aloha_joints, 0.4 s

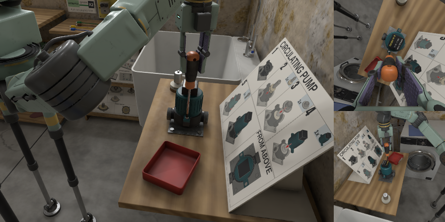R joints 27 114 -62 93 -62 114 -52, 624 190 235, 0 0 -100, 76 65 0, 31. Torso joints 602. Base. Camera 790 -364 511, -31 74 -60, 92 40 2
[0.474, 1.984, -1.085, 1.631, -1.085, 1.985, -0.908, 0.26, 0.602, 0.000, 0.000, 0.000]

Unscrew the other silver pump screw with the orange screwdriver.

[0.466, 1.973, -1.084, 1.630, -1.093, 1.993, -1.868, 0.18, 0.603, 0.000, 0.000, 0.000]
